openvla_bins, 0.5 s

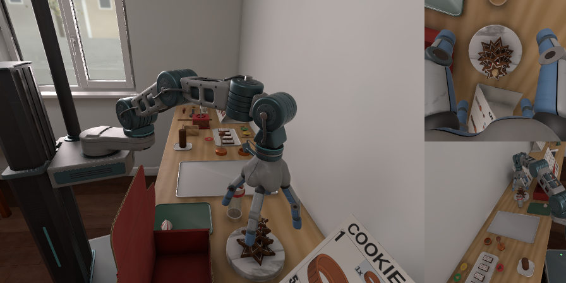R 121 175 549, -2 91 42, 91 19 -37, 160, tips 0 -92 158, 95 0 157, 0 89 159, -94 0 157. Base. Camera 540, 2 -91 -42

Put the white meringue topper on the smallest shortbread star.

117 116 137 121 121 116 223 128 139 128 117 128 128 128 117 129 139 128 128 128 128 128
